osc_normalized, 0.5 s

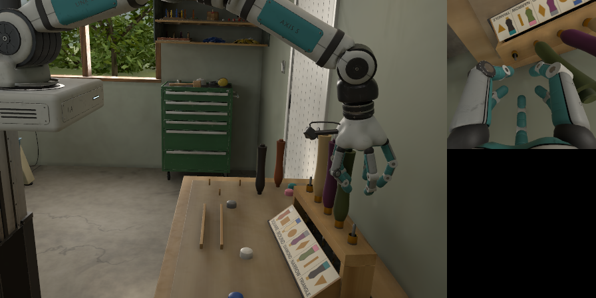R 804 -111 1134, 20 9 -98, 92 33 22, 54, tips 0 -35 146, 33 -11 147, 20 29 147, -20 28 146, -33 -11 146. Base. Camera 494 -889 1418, 1 96 -27, 100 -1 3

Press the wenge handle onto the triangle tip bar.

[-0.057, 0.226, 0.556, -0.003, 0.049, 0.021, 0.27, 0.000, 0.000, 0.000, 0.000, 0.000, 0.000, 0.000, 0.000, 0.000, 0.000, 0.000, 0.000, 0.000, 0.000, 0.000, 0.000, 0.000, 0.000]
